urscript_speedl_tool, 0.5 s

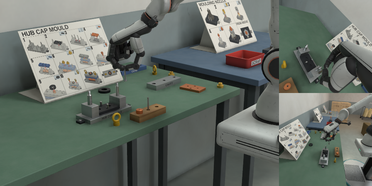R -58 457 1619, -3 100 0, -97 -3 25, 0, tips 25 54 154, 26 76 156, 10 64 89, -15 61 80, -31 60 73. Base. Camera 608, 0 32 95, 100 1 0

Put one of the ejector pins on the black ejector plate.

speedl(in_tool([0.067, 0.090, 0.104, 0.02, 0.03, 0.00]), a=5)
rq_move(255)
set_thumb([0.000, 0.000, 0.000])
set_index([0.000, 0.000, 0.000])
set_middle([0.000, 0.000, 0.000])
set_ring([0.000, 0.000, 0.000])
set_little([0.000, 0.000, 0.000])
set_base([0.000, 0.000, 0.000])
